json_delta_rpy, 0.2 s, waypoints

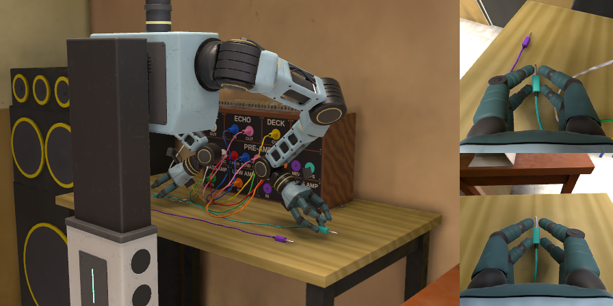R 384 -260 49, -1 -82 -57, -100 1 0, 6, tips 19 -11 131, 19 11 131, -19 13 132, -19 -14 132. L 342 337 50, -27 77 -58, 94 34 2, 5, tips 18 11 131, 19 -11 131, -19 -14 132, -19 14 132. Base. Camera -918 -1090 511, 74 65 -18, 66 -75 0

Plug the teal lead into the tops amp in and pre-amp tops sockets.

{"right": {"position": {"x": 7.8, "y": 5.0, "z": 19.7}, "rotation": {"roll": 0.0, "pitch": 0.1, "yaw": 10.2}, "grip": 0.06, "thumb": {"thumb_x": 0.0, "thumb_y": -0.3, "thumb_z": 0.0}, "index": {"index_x": 0.0, "index_y": 0.5, "index_z": 0.0}, "middle": {"middle_x": 0.0, "middle_y": -3.9, "middle_z": -1.0}, "ring": {"ring_x": 0.0, "ring_y": 5.0, "ring_z": -1.0}}, "left": {"position": {"x": -24.4, "y": -31.4, "z": 21.6}, "rotation": {"roll": -0.9, "pitch": -3.3, "yaw": -8.6}, "thumb": {"thumb_x": 0.0, "thumb_y": 0.4, "thumb_z": 0.0}, "index": {"index_x": 0.0, "index_y": -0.4, "index_z": 0.0}, "middle": {"middle_x": 0.0, "middle_y": 3.2, "middle_z": -1.1}, "ring": {"ring_x": 0.0, "ring_y": -3.8, "ring_z": -1.2}}, "base": {"forward": 0.0, "left": 0.1, "turn_left": 0.0}}
